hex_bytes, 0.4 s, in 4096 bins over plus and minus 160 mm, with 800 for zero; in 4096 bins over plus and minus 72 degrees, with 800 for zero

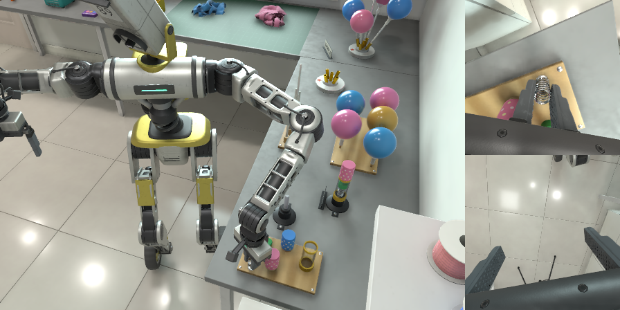R -598 711 745, 0 100 0, 100 0 3, 110. L 48 982 566, 0 100 0, -58 0 81, 20. Base. Camera 1030, 0 70 72, 100 1 0

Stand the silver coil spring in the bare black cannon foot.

8008008008008008000007DF80D63E8007FE78DD83800800800
